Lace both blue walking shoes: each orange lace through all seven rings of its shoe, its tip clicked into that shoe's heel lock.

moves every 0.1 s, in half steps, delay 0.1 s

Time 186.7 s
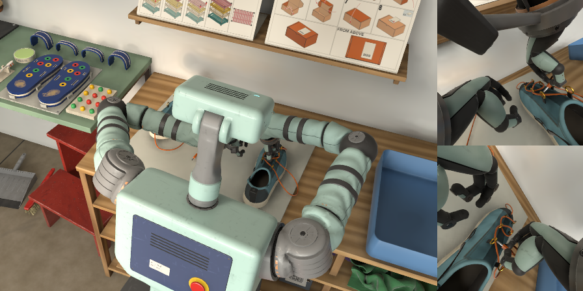C544 R556754494510596473548519586000t515531591i516545592m505538553e595685438 L535753503549587502463523410006t515474591i515447592m505463562e432713497

R493504495505498515500 L520498487503500505500
R493508497509500523500 L524498486503500505500e534498507
R492508500512500526500 L524498486501500506500
R492506500512500526500 L522498487501502506500
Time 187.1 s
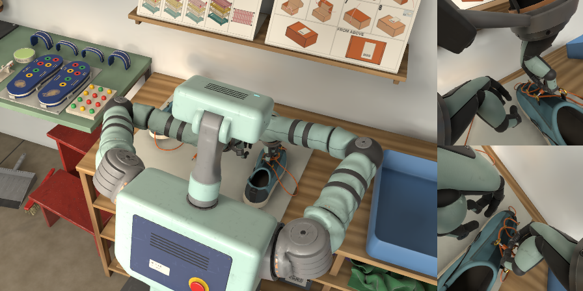C544 R554755494498598478544520587000t515531591i516545592m505538553e599688436 L539754501546589503462523410006t515474591i515447592m505463562e437713498

R494504499509500521500 L520500487503502505500
R496500499505500511500 L512498491503500503500
hold
R498496498500500502500 L500496498
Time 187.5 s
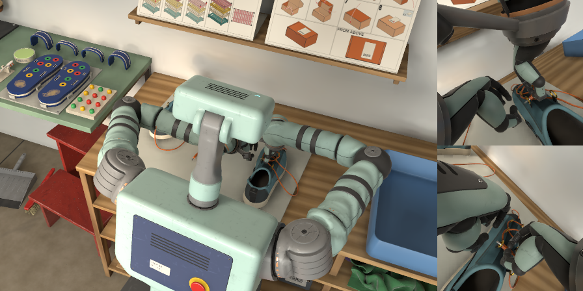C544 R553757495486598484542521588000t515531591i516545592m505538553e604692432 L542754499543590504461523411006t515474591i515447592m505463562e442713499

hold
hold
hold
hold
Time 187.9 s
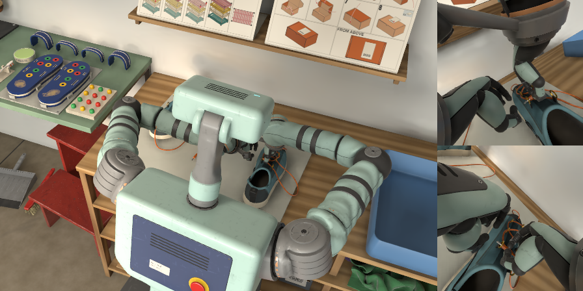C544 R553757495485598484542521588000t515531591i516545591m505538553e604693432 L542754500543590504461523411006t515474591i515447592m505463562e443713499

hold
hold
hold
hold
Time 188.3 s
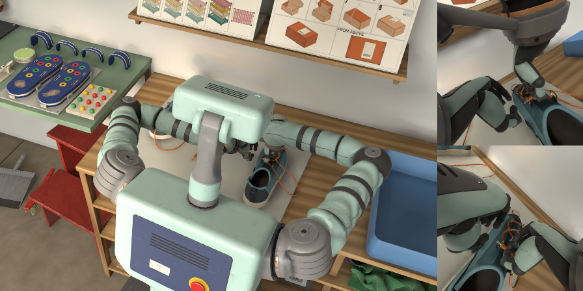C544 R553757495485598484542521588000t515531591i516545591m505538553e604693432 L542754500543590504461523411006t515474591i515447592m505463562e443713499

hold
R500498498503496505500 L503500497
R500500500505494511500 L507502496500500502500
R500500500505496513500 L511504493501498504500
R498500500507498515500 L513506493503498503500
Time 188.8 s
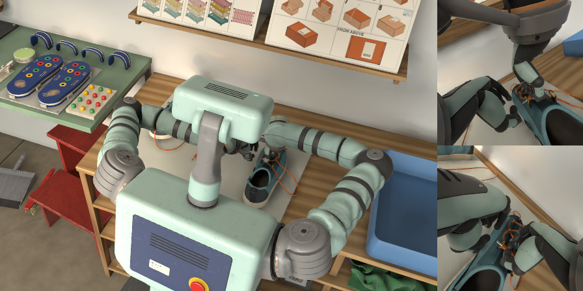C544 R552757495482597485539521590000t515531591i516545591m505538553e606694431 L543754499543590504461522411006t515474591i515447592m505463562e444714499

R496500499507498515500 L515508493503500503500
R496500499505500511500 L513506495501500504500
R496498499 L509504496
L505504497
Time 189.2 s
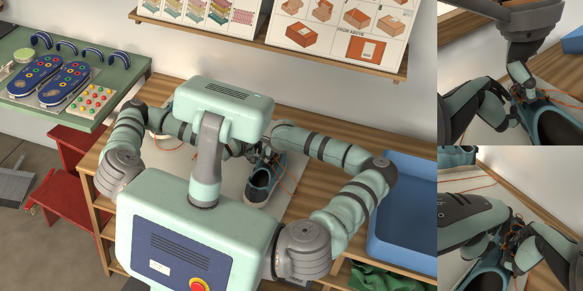C544 R552757496472595489536521591000t515531591i516545591m505538553e609697428 L546757499540591506461522411006t515474591i515447592m505463562e448715499

hold
hold
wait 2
Rt502519487 Lt500498500i500503500
Lt500496500i501505500
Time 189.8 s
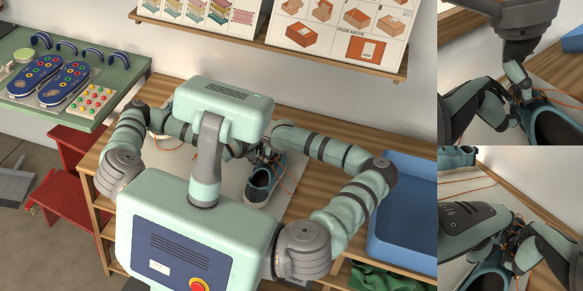C544 R551757496472595489536521591000t515531591i516545591m505538553e609698428 L547757498540592505461522411006t515474591i515447592m505463562e449716498

Lt500496500i501505500
Lt500497500i501505500
Lt500497500i500505500
Lt500497500i500505500
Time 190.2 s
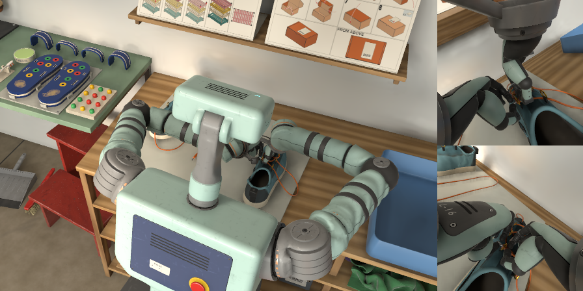C544 R551757496472595489536521591000t515531591i516545591m505538553e609698428 L547757498540592505461522411000t515470591i516453592m505463562e449716498

Lt500497500i500504499
Lt500500499i500502499
Lt501498497i501503497m500500498
Lm500500497
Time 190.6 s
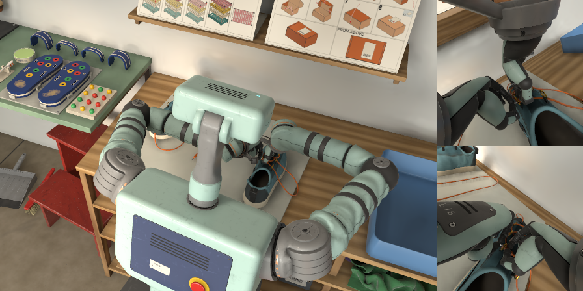C544 R551757496472595489536521591000t515531591i516545591m505538553e609698428 L547757498540592506461522411000t515468591i516456592m505463562e449716498

Lt500496498i500504498
Lt500495499i501504499m500500497
hold
Lt500496499i500503499m500500497
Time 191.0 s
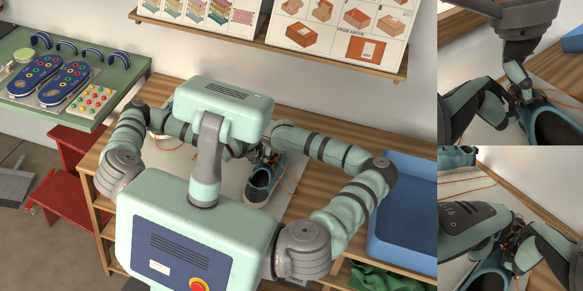C544 R551757496472595489536521591000t515531591i516545591m505538553e609698428 L547757498540592505461522411000t515468590i516457592m505463559e449716498

Li500503498
Lm500500498
Lm500500498
L500498498
Rt501518488i504483485 Lt501494497i501505497
Rt501517489i504483486 Lt501493496i501506496m500499499
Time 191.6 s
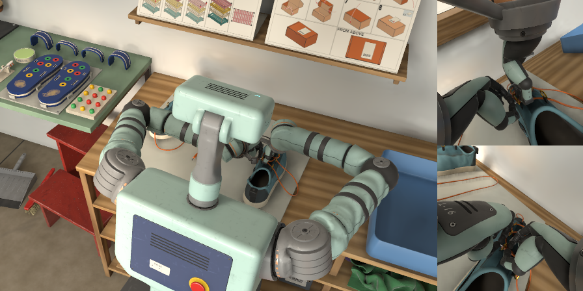C544 R551757496472595489536521591000t515531591i516545591m505538553e609698428 L547757498540592506461522411000t515468591i516457592m505463555e449716498

Rt500509495i502491494 Lm500499499
Rt501500500i500499500 Lm500499499
Rt501499500i500501500 Lm500500499
Rt500498500i500502500
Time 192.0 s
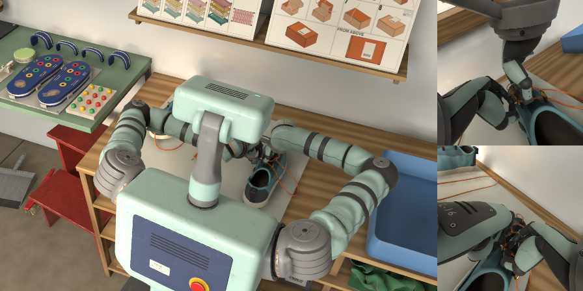C544 R551757496472595489536521591000t515531591i516545592m505538553e609698428 L547757498540592505461522411000t515468590i516457592m505462554e449716498

Rt500498500
Rt500497500i500503500
Rt500496500i499505500m500499504
Rt500498499m500500505
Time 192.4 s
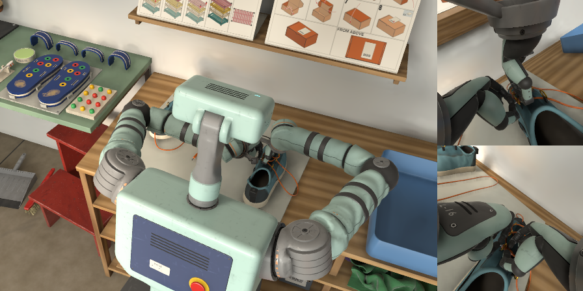C544 R551757496472595489536521591002t515528591i516548592m505538553e609698428 L547758498540592505461522411000t515468590i516457592m506462553e449716498

Rm500500505
Rm500500505
hold
Rm500499503
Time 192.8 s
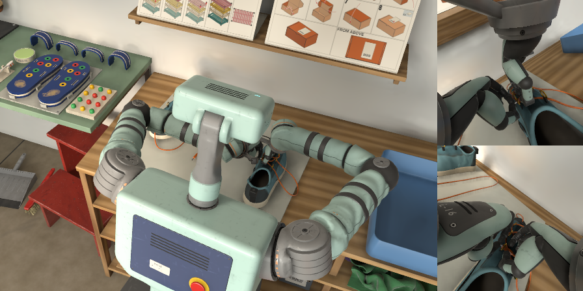C544 R551757496472595489536521591005t515526590i515552592m505537558e609698428 L547757498540592505461522411000t515468590i516457592m506462553e449716498

Rm500500502
L496496499
Rm500500501 L494496499
R502498498 L492498502
